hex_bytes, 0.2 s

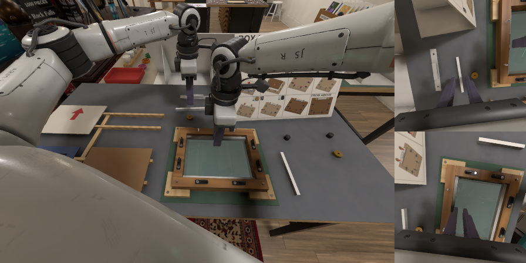R 65 380 284, 0 100 0, -3 0 -100, 16. L -27 362 475, 1 100 0, 4 -1 -100, 30. Base. Camera 423, 0 77 64, 100 0 0

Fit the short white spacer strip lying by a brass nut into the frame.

7FD812792800800800DFE800800800800800800C41800800800
